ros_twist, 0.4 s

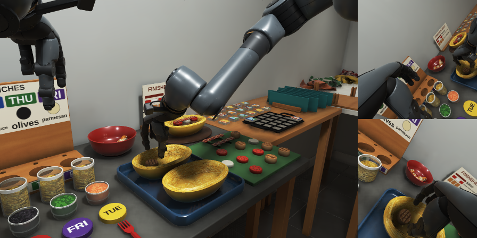R 525 72 89, 3 -1 -100, 98 -21 3, 26, tips 16 17 124, 26 76 125, 6 44 71, -13 41 63. L 481 337 299, 15 -8 -98, -86 47 -17, 75, tips 17 -1 124, 28 -93 125, 6 -92 125, -13 -40 66. Base. Camera 16 506 392, 66 -68 -31, -72 -70 1

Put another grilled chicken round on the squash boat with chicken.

right_twist: {linear: {x: -0.112, y: -0.169, z: 0.054}, angular: {x: 0.00, y: 0.01, z: -0.01}}
right_gripper: {position: 0.028}
right_thumb: {thumb_x: 0.003, thumb_y: -0.001, thumb_z: 0.000}
right_index: {index_x: 0.000, index_y: 0.000, index_z: 0.000}
right_middle: {middle_x: 0.000, middle_y: 0.000, middle_z: 0.005}
right_ring: {ring_x: 0.000, ring_y: 0.000, ring_z: 0.006}
left_twist: {linear: {x: 0.000, y: 0.000, z: 0.000}, angular: {x: 0.00, y: 0.00, z: 0.00}}
left_gripper: {position: 0.075}
left_thumb: {thumb_x: 0.000, thumb_y: 0.000, thumb_z: 0.000}
left_index: {index_x: 0.000, index_y: 0.000, index_z: 0.000}
left_middle: {middle_x: 0.000, middle_y: 0.000, middle_z: 0.000}
left_ring: {ring_x: 0.000, ring_y: 0.000, ring_z: 0.000}
cmd_vel: {linear: {x: 0.000, y: 0.000}, angular: {z: 0.000}}
